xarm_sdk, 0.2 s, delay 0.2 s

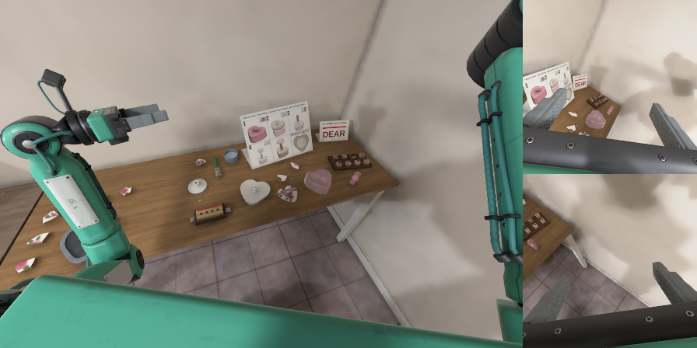R 323 -644 563, 59 -34 -74, -37 -92 12, 110. L 502 303 555, 67 -74 -7, -70 -66 28, 110. Base. Camera 133 10 779, 67 8 -74, 12 -99 0
right.set_servo_cartesian([323.3, -643.9, 563.1, 170.4, -41.6, -15.5])
right.set_gripper_position(850)
left.set_servo_cartesian([501.9, 303.4, 554.8, 104.6, -73.3, 27.8])
left.set_gripper_position(850)
base.move(0.0, 0.0, 0.0)

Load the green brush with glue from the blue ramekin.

right.set_servo_cartesian([320.9, -643.4, 564.9, 170.4, -41.6, -15.5])
left.set_servo_cartesian([499.2, 304.0, 555.6, 104.5, -73.4, 27.9])
base.move(15.2, -1.2, -1.0)
